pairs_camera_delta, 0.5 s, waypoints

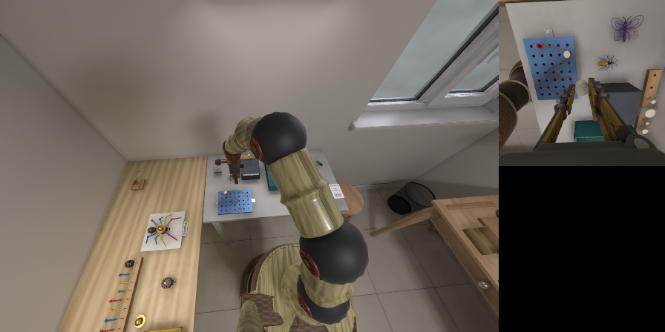R -76 73 956, 0 57 82, -9 -82 56, 28. Base. Camera 952, 0 -57 -82

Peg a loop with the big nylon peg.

position x=-11 y=+102 z=-10 rotation rx=-0.5 ry=+0.0 rz=+0.1 grip=-10 | base forward=+0 left=+0 turn_left=+0.0
